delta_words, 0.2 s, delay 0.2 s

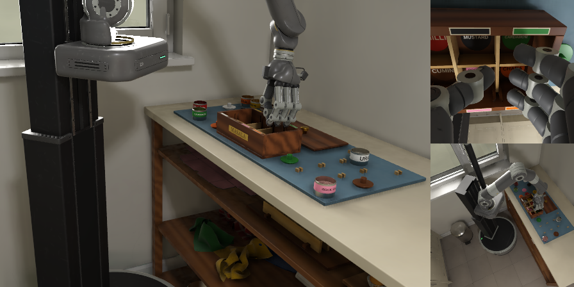R 195 412 1410, -9 98 -18, 48 -12 -87, 16, tips 0 -21 176, 30 21 178, 0 18 178, -30 18 178. Base. Camera 516, 1 33 94, 100 -4 0

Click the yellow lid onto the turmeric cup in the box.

R left 1 up 23 tipaway 0 open 1t500499500i500498500m500500500r500500500 B500500500
